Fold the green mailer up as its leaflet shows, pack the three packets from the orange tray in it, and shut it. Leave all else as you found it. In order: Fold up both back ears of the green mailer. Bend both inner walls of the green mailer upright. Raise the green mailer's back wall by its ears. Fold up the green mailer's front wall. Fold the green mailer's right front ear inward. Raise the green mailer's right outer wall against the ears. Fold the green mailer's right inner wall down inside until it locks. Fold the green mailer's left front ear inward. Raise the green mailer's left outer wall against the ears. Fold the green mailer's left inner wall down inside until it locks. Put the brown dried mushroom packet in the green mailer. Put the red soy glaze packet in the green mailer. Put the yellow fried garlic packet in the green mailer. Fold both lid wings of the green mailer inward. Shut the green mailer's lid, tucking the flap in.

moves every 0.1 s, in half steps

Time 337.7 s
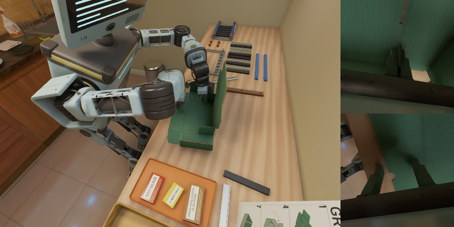C549 R499670403507600499598493482056e490581333 L545669419521598495522500597002e513606495

R525504490
R529504491
R524502496
R519500498
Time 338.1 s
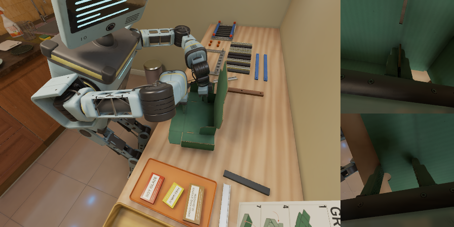C549 R502670401506600498598494482057e490582332 L545669419521598495521500598002e513606495

R515494499 L493538504501502506500
R515486499
R519472498
R523462498
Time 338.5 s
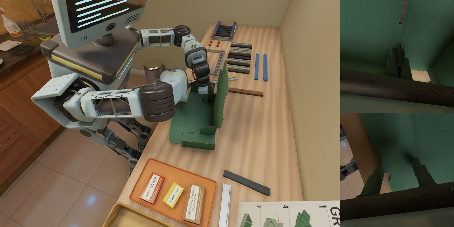C549 R503669401505600498598494482058e489581332 L545669419521598495521501598002e513606496

R532458497
R530462495e493476496
R530466495
R534470494 L493538502
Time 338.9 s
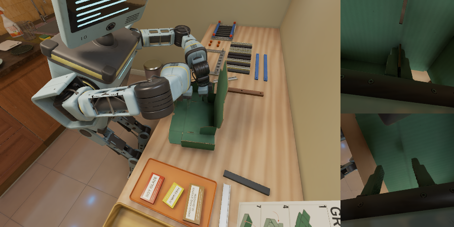C549 R508660400507600498598493481056e488576330 L545669419521598495521501598002e513606496

R537478493
R537478493500500498500
R514474495499500494500
R485470494499500489500
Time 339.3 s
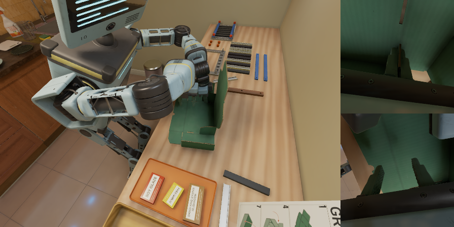C549 R515654399508600498598492481056e487575329 L545669419521598495521500598002e513606495

R466478487498500483500
R458494477495500478500e479456485
R456508471494500474500
R456518469495500472500
